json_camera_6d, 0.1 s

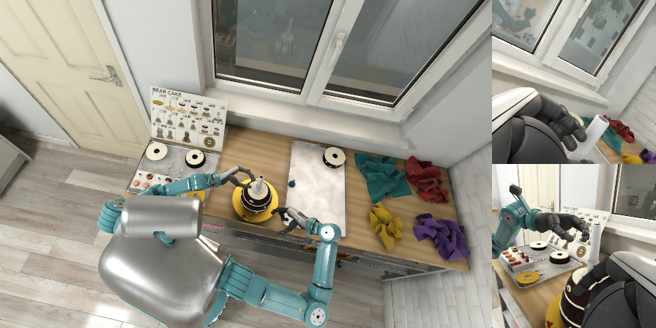R 131 245 1068, -70 45 56, -31 -89 33, 48, tips 15 4 125, 15 90 125, 6 44 74. L 19 82 1113, 87 49 9, -41 81 -42, 21, tips 15 -29 125, 24 -65 126, 6 -65 125. Base. Camera 1263, 7 -49 -87
{"right": {"position": [0.131, 0.245, 1.068], "rotation": [-0.646, -0.057, -0.762, -0.308, -0.893, 0.328], "gripper": 0.048, "thumb": [0.015, 0.004, 0.125], "index": [0.015, 0.090, 0.125], "middle": [0.006, 0.044, 0.074]}, "left": {"position": [0.019, 0.082, 1.113], "rotation": [0.277, -0.329, -0.903, -0.412, 0.808, -0.421], "gripper": 0.021, "thumb": [0.015, -0.029, 0.125], "index": [0.024, -0.065, 0.126], "middle": [0.006, -0.065, 0.125]}, "base": [0.000, 0.000, 0.000]}

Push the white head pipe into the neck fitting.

{"right": {"position": [0.131, 0.245, 1.068], "rotation": [-0.646, -0.057, -0.761, -0.308, -0.893, 0.328], "gripper": 0.048, "thumb": [0.015, 0.004, 0.125], "index": [0.015, 0.089, 0.125], "middle": [0.006, 0.044, 0.074]}, "left": {"position": [0.014, 0.097, 1.089], "rotation": [0.434, -0.107, -0.895, -0.449, 0.835, -0.318], "gripper": 0.013, "thumb": [0.015, -0.034, 0.125], "index": [0.024, -0.059, 0.126], "middle": [0.006, -0.060, 0.125]}, "base": [0.000, 0.000, 0.000]}
